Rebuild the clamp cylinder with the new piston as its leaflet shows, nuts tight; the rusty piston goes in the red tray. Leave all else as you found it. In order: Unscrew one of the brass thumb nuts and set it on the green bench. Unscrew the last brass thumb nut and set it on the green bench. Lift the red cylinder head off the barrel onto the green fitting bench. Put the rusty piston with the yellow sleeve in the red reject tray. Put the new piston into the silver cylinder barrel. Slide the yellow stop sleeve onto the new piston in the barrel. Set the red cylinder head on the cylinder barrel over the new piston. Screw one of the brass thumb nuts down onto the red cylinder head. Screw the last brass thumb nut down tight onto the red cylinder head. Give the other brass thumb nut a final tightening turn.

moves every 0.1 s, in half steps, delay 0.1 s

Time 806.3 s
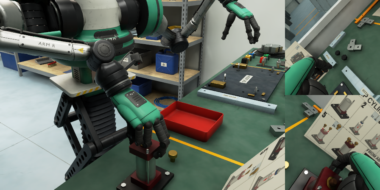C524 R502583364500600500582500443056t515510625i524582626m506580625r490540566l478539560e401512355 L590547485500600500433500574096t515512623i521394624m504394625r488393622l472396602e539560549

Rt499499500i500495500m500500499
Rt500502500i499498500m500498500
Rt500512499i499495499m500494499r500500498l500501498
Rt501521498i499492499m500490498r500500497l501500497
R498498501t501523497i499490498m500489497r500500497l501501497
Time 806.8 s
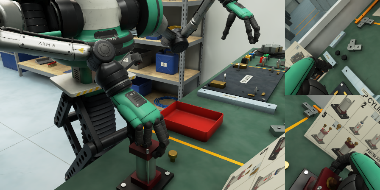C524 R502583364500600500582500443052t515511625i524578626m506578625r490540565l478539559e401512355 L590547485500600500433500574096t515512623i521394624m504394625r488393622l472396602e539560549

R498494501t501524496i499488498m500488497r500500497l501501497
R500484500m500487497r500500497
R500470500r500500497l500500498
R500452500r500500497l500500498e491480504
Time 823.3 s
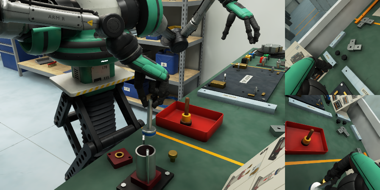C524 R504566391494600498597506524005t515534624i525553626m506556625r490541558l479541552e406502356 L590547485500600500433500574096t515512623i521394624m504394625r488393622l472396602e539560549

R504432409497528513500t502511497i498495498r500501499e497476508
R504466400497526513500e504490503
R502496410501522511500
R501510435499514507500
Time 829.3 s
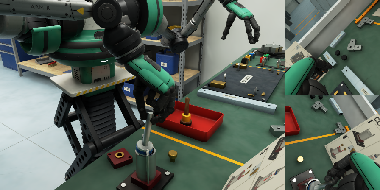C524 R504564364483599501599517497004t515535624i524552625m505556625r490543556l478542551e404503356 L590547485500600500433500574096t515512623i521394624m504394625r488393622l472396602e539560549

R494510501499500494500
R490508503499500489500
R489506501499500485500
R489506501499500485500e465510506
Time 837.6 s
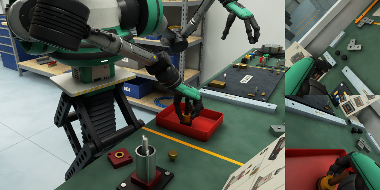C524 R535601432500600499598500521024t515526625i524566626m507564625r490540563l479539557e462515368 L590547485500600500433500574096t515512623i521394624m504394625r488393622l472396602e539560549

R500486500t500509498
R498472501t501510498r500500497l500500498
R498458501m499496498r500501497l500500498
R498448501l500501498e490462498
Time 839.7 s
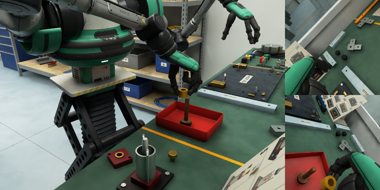C524 R529573419501600500599499516023t515526624i524565625m506563625r490543556l478542551e446497363 L590547485500600500433500574096t515512623i521394624m504394625r488393622l472396602e539560548

R437484375499514503500e376506470
R437486375499514503500e377510481
R437492375501512502500e382516492
R437496375501512502500
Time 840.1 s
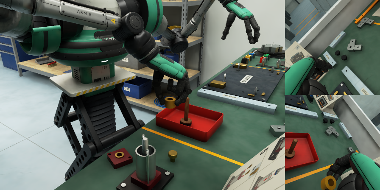C524 R516570394501600500600499507023t515526624i524565625m506563625r490543556l478542551e421498357 L590547485500600500433500574096t515512623i521394624m504394625r488393622l472396602e539560548

R440498376500512500500
R444502383498512501500
R454504409498510501500
R469504437499508503500
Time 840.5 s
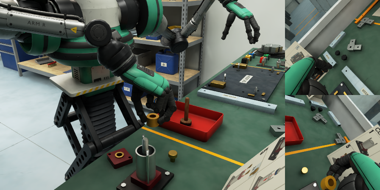C524 R504570370501600500600499499023t515526624i524565625m506563625r490543556l478542551e399505357 L589547485500600500433500574096t515512623i521394624m504394625r488393622l472396602e539560549

R484504468
R496504487
R499502498
hold
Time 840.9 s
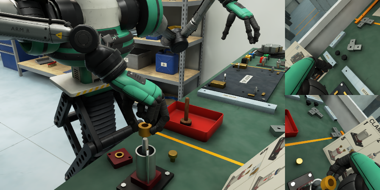C524 R501571364500600500600500496023t515526624i524565625m506563625r490543556l478542551e394507358 L590547485500600500433500574096t515512623i521394624m504394625r488393622l472396602e539560549

hold
R500504500
R500508500503500501500
R500514500e506496499
R500516500503500501500
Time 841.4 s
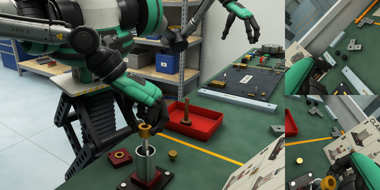C524 R501571364500600501600500496023t515526624i524565625m506563625r490543556l478542551e394508358 L590547485500600500433500574096t515512623i521394624m504394625r488393622l472396602e539560549

R500520500
R498526501
R498530501
R500532500
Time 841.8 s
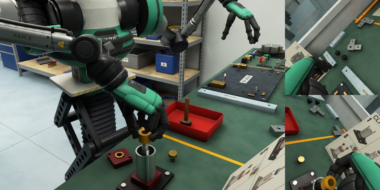C524 R501576364499600502600501496023t515526624i524565625m506563625r490543556l478542551e395508358 L590547485500600500433500574096t515512623i521394624m504394625r488393622l472396602e539560549

R500530500
R500522500
R498514501
hold
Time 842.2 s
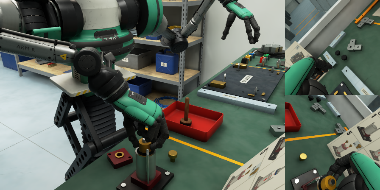C524 R501581364499600502600501497023t515526624i524565625m506563625r490543556l478542551e396509357 L590547485500600500433500574096t515512623i521394624m504394625r488393622l472396602e539560549

hold
R500498500
hold
Rt500506499i500497499m500497499
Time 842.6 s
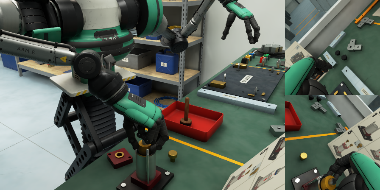C524 R501582364500600502600501496023t515526624i524565625m506563625r490543556l478542551e396510357 L590547485500600500433500574096t515512623i521394624m504394625r488393622l472396602e539560549

R500498500t500501500i500499500m500499500
R500496500t500499500i500501500m500501500
Rt500499500i500502500m500502500
R500496500t500498500i500502500m500502500
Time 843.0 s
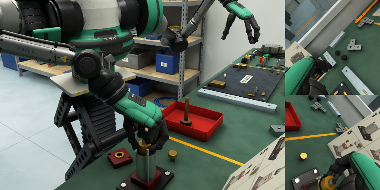C524 R501582364499600502600501496025t514525625i524566626m506564626r490543556l478542551e396510357 L590547485500600500433500574096t515512623i521394624m504394625r488393622l472396602e539560549

R500494500t500497500i500503500m500503500
R500482500t500492500i500509500m500510500r500498503l500499503
R498464501t501488500i500513500m500515500r500499503
R498442501500498500500t501485500i500516500m500517500r500498506l501498506
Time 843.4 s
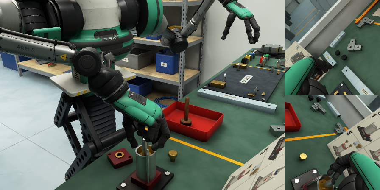C524 R501580364499600502600501496034t514521624i524571626m506569626r490543557l478541552e396509357 L590547485500600500433500574096t515512623i521394624m504394625r488393622l472396602e539560549

R497422504500494500500t501487500i500513500m500514500r500499504
R489418514500480500500t500493500r500500504l500500503
R477432530500456500500r500500502l500500502
R462466546500436500500r500500502
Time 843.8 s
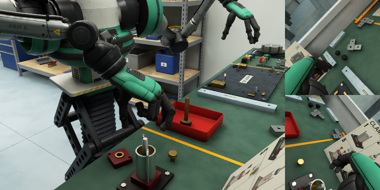C524 R500567365500600501600500502068t515505625i524588626m506588626r490541563l478539557e393507359 L590547485500600500433500574096t515512623i521394624m504394625r488393622l472396602e539560549

R454506556500424500500r500500502
R453550557500434500500l501500501
R457586553500458500500r500499501e484524504
R462612548500482500500
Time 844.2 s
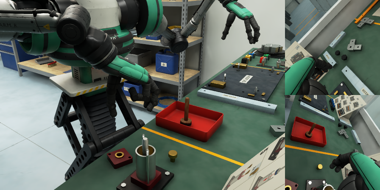C524 R492566375500600500589500546069t515504625i524589626m506589626r490541565l478539559e389511360 L590547485500600500433500574096t515512623i521394624m504394625r488393622l472396602e539560549

R464620545500494500500
R470610538
R476586528
R486556516499500498500
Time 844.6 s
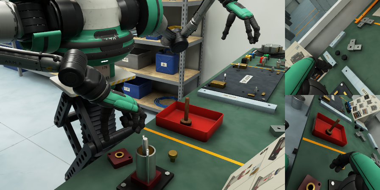C524 R485588385499600500585500553069t515504625i524589626m506589626r490540566l479539559e386517360 L590547485500600500433500574096t515512623i521394624m504394625r488393622l472396602e539560548

R493528508
hold
R500502500
R500500500
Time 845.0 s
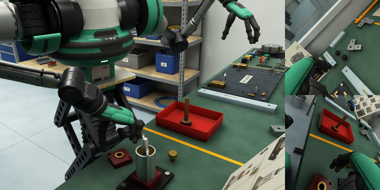C524 R483596387500600500585500553069t515504625i524589626m506589626r490540566l479539559e386519360 L590547485500600500433500574096t515512623i521394624m504394625r488393622l472396602e539560548

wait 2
R500506500t500502500m500499500
R500516500t500507500i500498500m500497499r500500499l500500499
R498530501501502502500t500501500i499500500m500499500r500500501l500499500
R497538499t500498500i500500499r500500501l500500501
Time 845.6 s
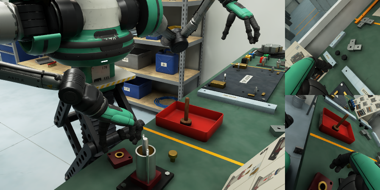C524 R483598387500600500584500553066t515507625i524588626m506588625r490540566l479539559e386520360 L590547485500600500433500574096t515512623i521394624m504394625r488393622l472396602e539560549

R497538499i500501500l500500501
R500534500
R500524500
R500514500
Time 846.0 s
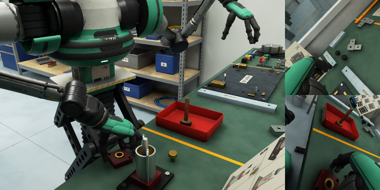C524 R483605387499600501585500553068t515505625i524589626m506588626r490540566l478539560e389521359 L590547485500600500433500574096t515512623i521394624m504394625r488393622l472396602e539560549

R500506500
hold
hold
hold
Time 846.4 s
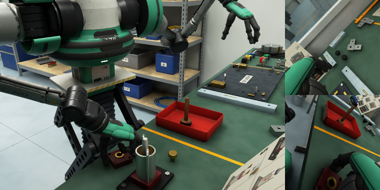C524 R483607387500600501585500553068t515505625i524589626m506588626r490540566l478539560e390522359 L590547485500600500433500574096t515512623i521394624m504394625r488393622l472396602e539560549

Rt500504500i500496500m500495500
hold
Rt500504500i500496500m500495500
Rt500504500i500496500m500495500
Rt500504500i500496500m500495500
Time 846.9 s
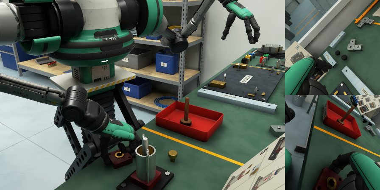C524 R483607387500600501585500553059t515509625i524584626m506583626r490540566l478539560e390522359 L590547485500600500433500574096t515512623i521394624m504394625r488393622l472396602e539560549

Rt500504500i500496500m500495500
Rt500499500i500496500m500499500
Ri500495500
Ri500495500
Rt500509500i500497500m500495499r500500499l501500499
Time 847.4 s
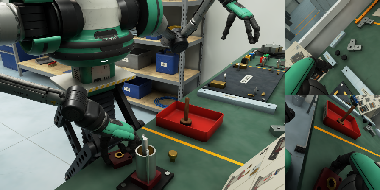C524 R483607387500600500585500553055t515509625i524578626m506580626r490540566l478539560e390522359 L590547485500600500433500574096t515512623i521394624m504394625r488393622l472396602e539560549

Rt501518498i499495499m500492498r500500497l501500497
Rt502525496i499491498m500489497
R500498500t502523496r500500497l501500497
R500492500t501523496i499488498m500487497r500500497l501500497
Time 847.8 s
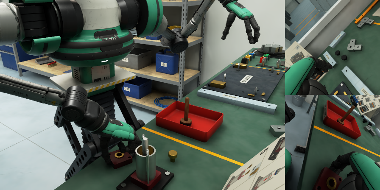C524 R483607387500600501585500553051t515513624i523578625m506578625r490540564l479539557e390522359 L590547485500600500433500574096t515512623i521394624m504394625r488393622l472396602e539560549

R500476500r500500497
R500456500500502500500r500500497l500500498
R504430496500512500500r500501497l500500498
R512404487500528500500
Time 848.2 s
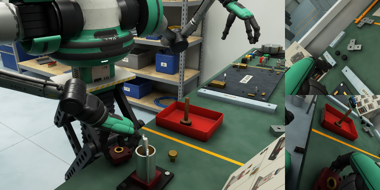C524 R483601386500600500586500552050t515513624i524578625m506578625r490540560l479539554e388521359 L590547485500600500433500574096t515512623i521394624m504394625r488393622l472396602e539560549

R521388476500550500500r500501498l500501498
R530382465500574500500
R539388454500590500500
R549400442500598500500r500501498l500501499
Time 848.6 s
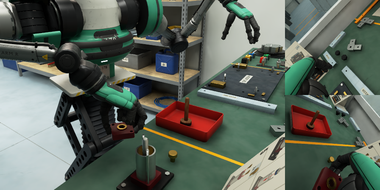C524 R488579381500600500599500515050t515512624i524578625m506578625r490541558l479540552e382518362 L590547485500600500433500574096t515512623i521394624m504394625r488393622l472396602e539560549

R555430437500596500500e562456476
R560466432500586500500e580460471
R549500442500566500500r499502499l500501500e573472477
R532522462500540500500
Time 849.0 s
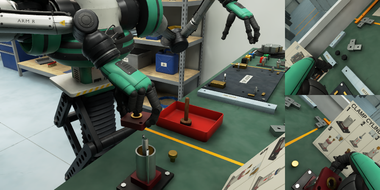C524 R498567368500600500589500454050t515513624i524578625m506578625r490542556l478541551e391510359 L590547485500600500433500574096t515512623i521394624m504394625r488393622l472396602e539560548

R515526481500520500500
R504518494
hold
R500502500497500499500
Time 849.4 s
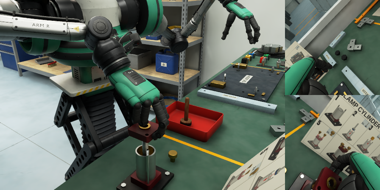C524 R501571364500600501582500442050t515512624i524578625m506578625r490543556l478542551e399509356 L590547485500600500433500574096t515512623i521394624m504394625r488393622l472396602e539560549

hold
hold
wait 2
R500504500501500502500
R501508502500500504500
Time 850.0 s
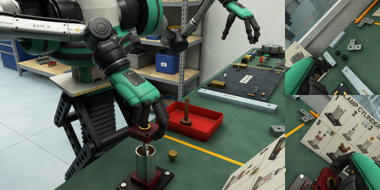C524 R501572364501600500582499442050t515512624i524578625m506578625r490543556l478542551e399510356 L590547485500600500433500574096t515512623i521394624m504394625r488393622l472396602e539560549

R501510502
R500510500
R500510500
R500510500
